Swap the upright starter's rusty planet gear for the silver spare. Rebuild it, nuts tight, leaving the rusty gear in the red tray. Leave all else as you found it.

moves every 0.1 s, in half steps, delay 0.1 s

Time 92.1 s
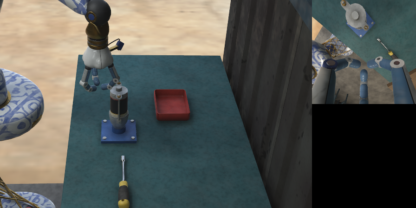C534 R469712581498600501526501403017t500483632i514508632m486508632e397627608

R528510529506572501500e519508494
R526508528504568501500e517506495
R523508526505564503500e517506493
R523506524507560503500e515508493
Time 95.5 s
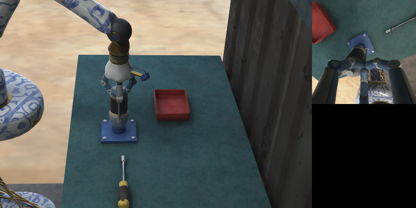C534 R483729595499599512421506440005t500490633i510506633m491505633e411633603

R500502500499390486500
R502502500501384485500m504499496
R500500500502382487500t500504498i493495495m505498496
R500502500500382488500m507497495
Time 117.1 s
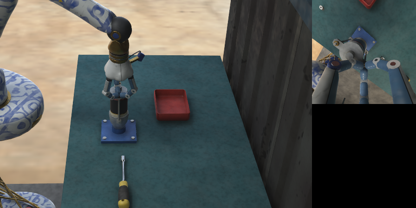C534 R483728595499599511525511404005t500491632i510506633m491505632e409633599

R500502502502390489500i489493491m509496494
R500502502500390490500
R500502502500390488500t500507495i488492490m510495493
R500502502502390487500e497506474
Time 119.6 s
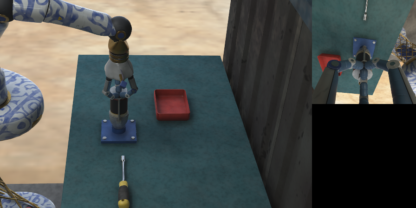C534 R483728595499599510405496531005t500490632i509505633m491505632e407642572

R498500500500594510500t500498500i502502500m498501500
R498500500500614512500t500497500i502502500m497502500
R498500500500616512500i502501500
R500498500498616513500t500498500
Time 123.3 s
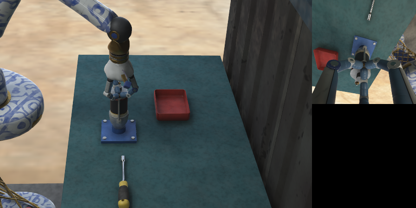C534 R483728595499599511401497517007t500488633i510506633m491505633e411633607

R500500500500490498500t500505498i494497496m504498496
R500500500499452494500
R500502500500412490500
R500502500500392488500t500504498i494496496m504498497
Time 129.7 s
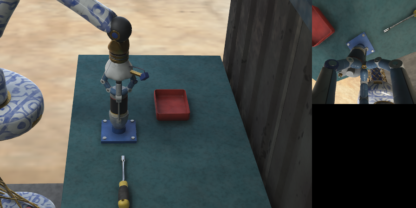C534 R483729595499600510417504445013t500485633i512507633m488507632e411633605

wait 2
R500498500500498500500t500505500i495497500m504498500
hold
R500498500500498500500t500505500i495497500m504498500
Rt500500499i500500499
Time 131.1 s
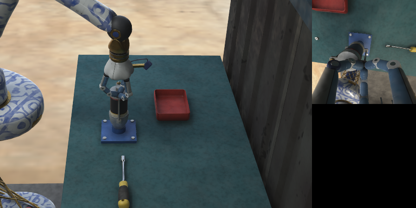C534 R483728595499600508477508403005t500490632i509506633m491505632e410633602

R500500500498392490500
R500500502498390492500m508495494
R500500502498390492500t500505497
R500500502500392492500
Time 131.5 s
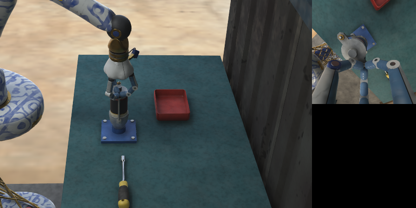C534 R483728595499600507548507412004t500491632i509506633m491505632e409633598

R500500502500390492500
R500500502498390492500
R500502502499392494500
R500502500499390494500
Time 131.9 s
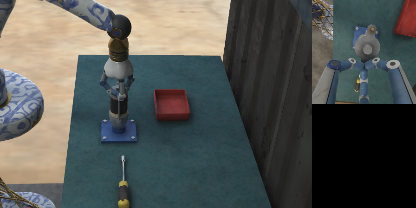C534 R483728595500600507597502476005t500490632i509505633m491505632e408633595

R500502502499390494500m510495493
R500502502499390494500e499506474
R500502502499390494500
R498502500499390494500
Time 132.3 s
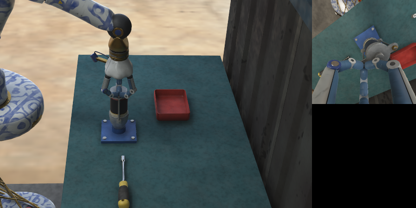C534 R483728595500600505578497563004t500490632i509505633m491505633e407634590

R498502500499390496500
R500502500501390496500
R500502500501392496500
R498500500501396494500
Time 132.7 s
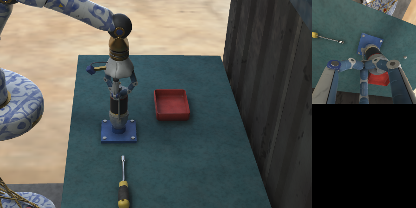C534 R483728595499600505506495600004t500490632i509505633m491505633e407636585

R498496500499416496500
R498492500500440498500
R500486500500466498500
R500480500
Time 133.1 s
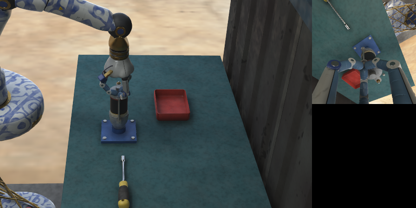C534 R483727595499600505449495586004t500490633i509505633m491505633e407637581

R500484500t500505497i492496495m508496493
Rt500504497i494497496m507497494
hold
hold
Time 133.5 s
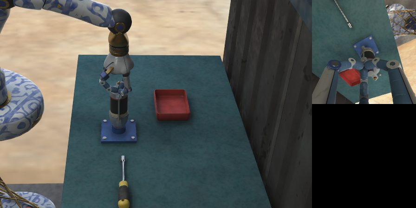C534 R483724595500600505441496581004t500490633i509505633m491505632e406637581

R502488498500504500500
R509476492500514500500
R529476472500550502500e518512497
R550486452499586504500e538524495
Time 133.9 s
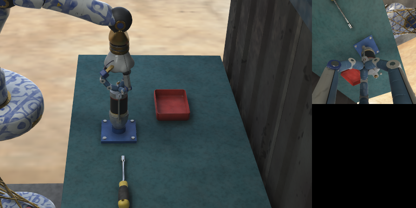C534 R484721595500600505445496583004t500490632i509505633m491505632e406636582

R559498444499602504500i493497495e548530497
R557508446497606505500t500505497i492496494m508496493
R550524452497608505500i491496493m509495492
R545542459496608503500
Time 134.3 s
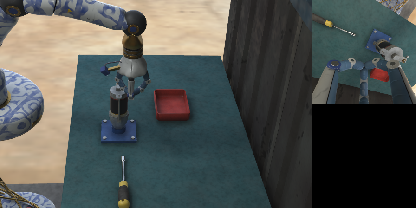C534 R495720584499600504513496599004t500490632i509505633m491505632e415643581

R536556467496608501500
R531568472496608501500
R524576477498608500500
R521582482498608500500
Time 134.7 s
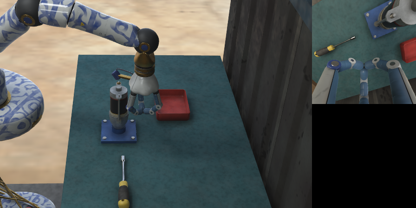C534 R504732576499600503581499558004t500490632i509505633m491505632e425650582

R513584485496608501500
R510586490496606501500
R507590495498598498500
R505594495498584498500
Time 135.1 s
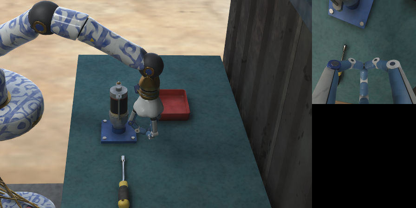C534 R507750573499600501598501481004t500490632i509505633m491505632e433658584

R502590498498554498500
R500578500500522498500
R500552500
R500528498
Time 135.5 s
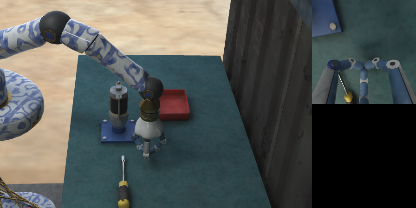C534 R508767572499600500582501443004t500490632i509505633m491505632e439666586

R500510500i492497495m508496493
Rt500503498i494498496m507496495
hold
hold
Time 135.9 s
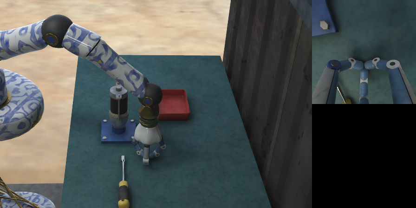C534 R508773572500600500582500443004t500490632i509505633m491505632e440668585

Rt500502499i497499498m504498497
Rt500501500i499500500m501500500
Rt500499500i501501500m499501500
R500498500t500498500i502501500m498501500
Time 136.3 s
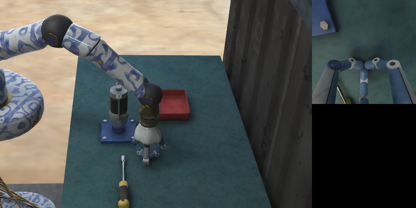C534 R508773572500600500582500443005t500490633i509505633m491505632e440668585

R500488500t500497500i503501500m497501500
R500470500t500495500i505503500m496502500
R498444500500502500500
R496420503498506500500t500497500m497502500
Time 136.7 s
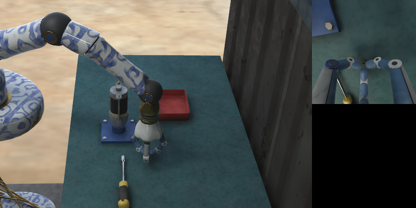C534 R508768572500600500582500443013t500486633i513507633m488507632e439666586

R495406507498514500500
R494402509498522500500e472454515
R492404514496528501500e471456520
R489404518496530501500
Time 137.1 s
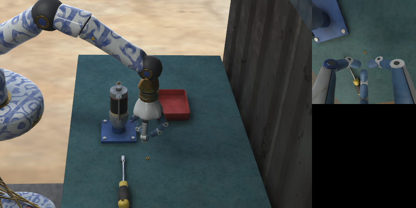C534 R507748573501600498574498433017t500484633i515508633m486508632e433656589

R484404525496532499500
R480408532496532499500
R473420548496532499500
R463436560496534501500
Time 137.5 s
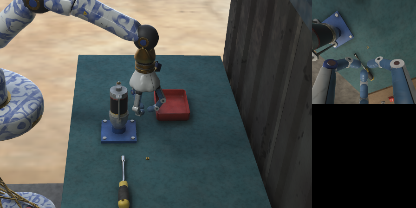C534 R503728580501600495556495417017t500484633i515508633m486508632e426646595

R455456572496534499500
R450474579496534499500
R449488585498532498500
R449496585498530498500
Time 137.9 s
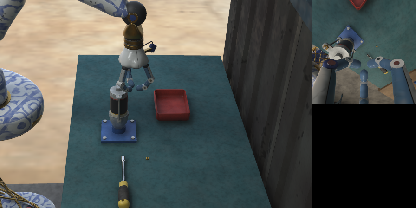C534 R493720596501600491533491406017t500484633i515508633m486508632e415636605

R450498581498530498500
R453500576498528498500
R466504555498520500500
R480508532498512500500
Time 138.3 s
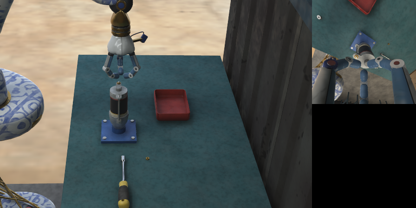C534 R483720612502599488512488401017t500484633i515508633m486508632e406630613

R492506514
hold
R500500500
hold
R500502500
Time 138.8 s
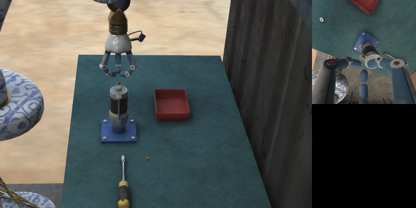C534 R481721615501599487509487401017t500484633i515508633m486508632e404629614

R502508500
R502518500
R502528498
R502532498
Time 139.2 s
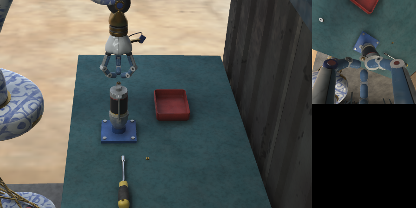C534 R481723615501599488509488401017t500484633i515508633m486508632e405630614

R502526500
R500518500
hold
hold
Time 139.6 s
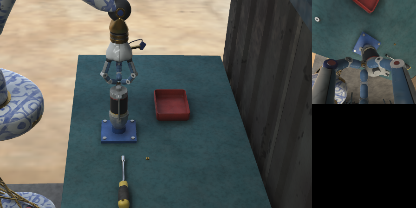C534 R482728615501599488509488401017t500484633i515508633m486508632e408631614

R500500500
hold
Rt500503500i497498500m502499500
Rt500505500i495497500m504498500
R500500500500498500500t500505500
Rt500505500i495497499m504498500
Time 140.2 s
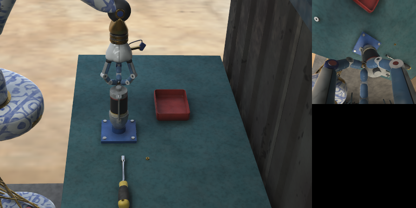C534 R481729615501599488509488401013t500486633i512507633m487508632e408631614

R500500500500498500500t500504500i495497499m504498500
Rt500499500i495497500m504497500
R500500498500490502500i500500499m502499500
R500502498499454506500t500504497i495497496m504497496
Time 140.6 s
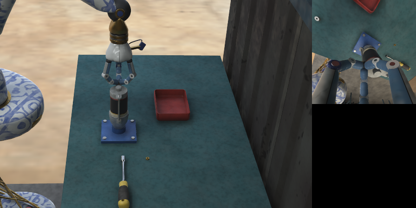C534 R482728615501599488510488401005t500489633i508505633m491505633e407631614

R498502500500414510500t500506497m504498496
R498502500500394512500
R500502498499390515500i494496496m505497496
R500502498499388515500t500505497
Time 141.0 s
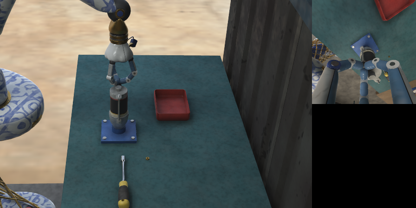C534 R481729615501599488560490421005t500490633i508505633m491506633e407631612

R500502498499386515500t500506497i493495495m506496495
R500502498499386515500t500506496i492495494m508497494
R500502498499386515500t500507496i491494493
R500502498499388515500t500507495m509496493
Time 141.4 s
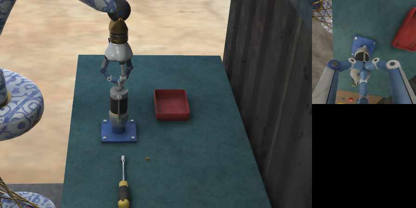C534 R481728615501599488600498494004t500490633i509505633m490504632e408631609

R500502498499388515500t500508495i490493492m510496493
R500502498499386515500t500508494i489493491m511496492
R500502498499388515500e505504473
R500502498499388515500t500509493i488492490m512495491
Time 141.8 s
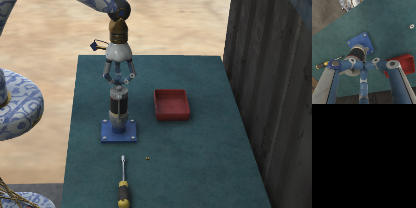C534 R481728615501599488570508571004t500490633i509505633m491505632e408632606

R500502498499388515500
R500502498499386515500t500510492i487491489m513495490
R500502498499386515500t500511492i486491488m514494490
R500502498498388513500
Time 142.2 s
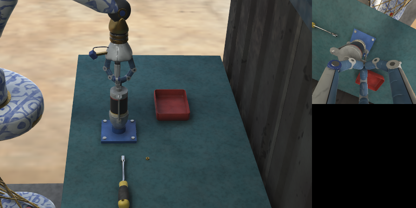C534 R481728615501599488493512599004t500490633i509505633m491504632e409633601

R500502498498388513500t500512491i485490487m515494489
R500502498499386515500t500512490i484489485m516494488
R500504498499388515500
R500504498499388515500t500513490i483489484m517493487
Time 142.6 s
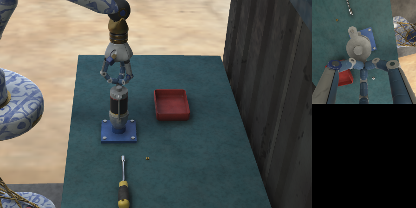C534 R481728615501599488420508559004t500490633i509505633m491505632e410634596

R500502498498394513500t500513489i482488483m518492486
R500504498500434508500
R500504498501476504500t500514489i481487481m519492485
hold
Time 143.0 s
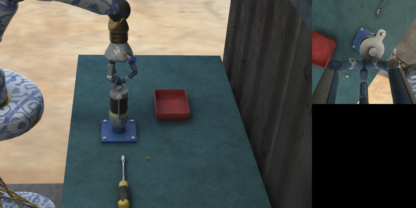C534 R481728615501599488400501493004t500490633i509505633m491505632e411636591

Rt500515488i480487479m520491483
Rt500512491i484489485m516493488
Rt500504497i494496495m506497496
R500502498500512498500t500499500i501500500m499500500
R500502498499552494500t500498500i501501500m499501500
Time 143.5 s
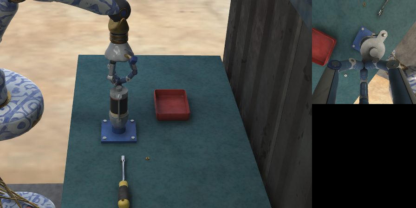C534 R481728615501599489400500491004t500490633i509505633m491505632e411636591

R500500498500592490500t500498500i502501500m498501500
R500498500502610487500t500497500i503502500m498501500
R500498498501614485500t500497500i503502500m497501500
R500498500501616485500m499501500
